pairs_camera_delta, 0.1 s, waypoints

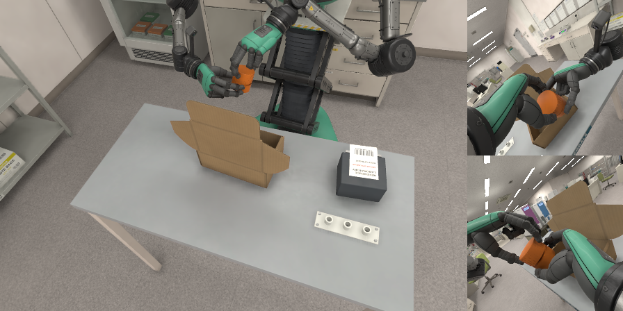R 18 -211 852, 98 19 9, -6 67 -74, 50, tips 15 15 124, 23 79 125, 6 80 125, -9 41 57, -21 40 52. L 31 -240 822, -22 71 66, 74 -32 59, 49, tips 16 -13 124, 23 -77 125, 7 -77 125, -10 -43 56, -22 -42 51. Base. Camera 747, -9 -59 -80

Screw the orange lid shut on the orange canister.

R: position x=+1 y=+0 z=-3 rotation rx=+3.2 ry=-10.3 rz=-9.5 grip=-15 thumb thumb_x=+5 thumb_y=+42 thumb_z=-14 index index_x=-2 index_y=-23 index_z=-5 middle middle_x=-1 middle_y=-21 middle_z=-6 ring ring_x=-1 ring_y=+1 ring_z=-1 little little_x=+0 little_y=+1 little_z=-1 | L: position x=+0 y=-1 z=+3 rotation rx=-10.6 ry=+35.5 rz=+32.5 grip=-15 thumb thumb_x=+4 thumb_y=-44 thumb_z=-14 index index_x=-3 index_y=+24 index_z=-6 middle middle_x=+0 middle_y=+21 middle_z=-7 ring ring_x=+0 ring_y=+1 ring_z=+1 little little_x=+0 little_y=+0 little_z=+0 | base forward=+0 left=+0 turn_left=+0.0
